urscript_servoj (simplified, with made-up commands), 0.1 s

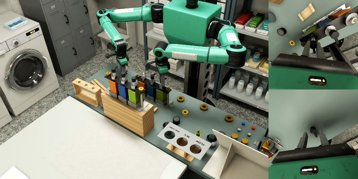R joints 83 60 -92 123 -98 85 92, 474 -268 49, 0 0 -100, -48 -88 0, 38. L joints 104 33 -98 107 -78 87 33, 531 102 175, -2 1 -100, -65 -76 0, 20. Torso joints 620. Base. Camera 1535 810 1162, -56 -52 -65, -64 77 -7
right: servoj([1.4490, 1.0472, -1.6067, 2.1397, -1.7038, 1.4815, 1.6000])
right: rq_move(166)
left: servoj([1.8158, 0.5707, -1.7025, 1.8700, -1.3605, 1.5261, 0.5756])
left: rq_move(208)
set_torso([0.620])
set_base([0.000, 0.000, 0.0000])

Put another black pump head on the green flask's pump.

right: servoj([1.4512, 1.0455, -1.6054, 2.1374, -1.7002, 1.4843, 1.5990])
left: servoj([1.8022, 0.5697, -1.7121, 1.8697, -1.3676, 1.5196, 0.5736])
left: rq_move(231)
set_torso([0.619])
set_base([0.000, 0.000, 0.0003])
